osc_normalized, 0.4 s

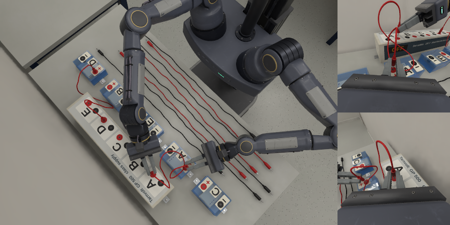R 680 167 155, 34 73 -60, 91 -42 0, 11. L 562 247 103, 86 -39 -33, -42 -91 0, 12. Base. Camera 690 268 1131, -20 -21 -96, -73 68 0

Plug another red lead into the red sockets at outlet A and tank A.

[-0.001, -0.003, -0.001, 0.000, 0.000, 0.000, 0.99, -0.001, -0.010, 0.000, 0.000, 0.000, 0.000, 0.99, 0.000, 0.000, 0.000]
